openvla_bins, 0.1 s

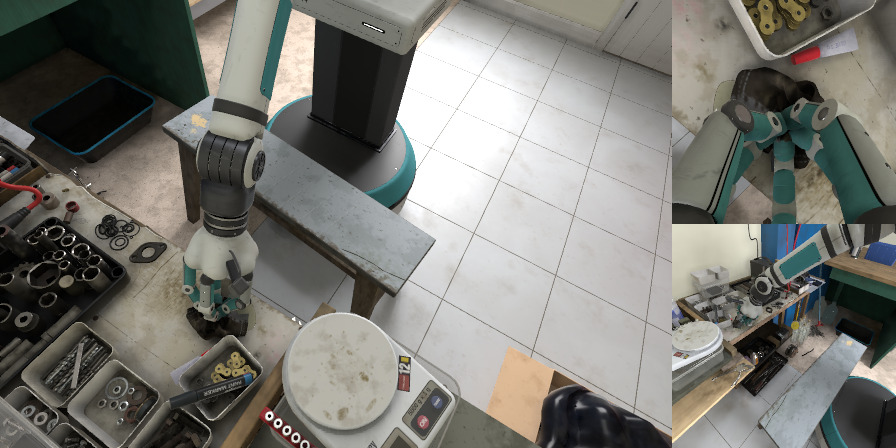R -187 133 615, -20 87 45, -86 -38 34, 3, tips 0 -7 142, 10 -5 144, 7 8 144, -6 9 144, -9 -5 144. Camera 1259, 9 -55 -83

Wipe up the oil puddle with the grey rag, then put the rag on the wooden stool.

129 130 127 128 128 128 36 128 128 128 128 128 128 128 128 128 128 128 128 128 128 128
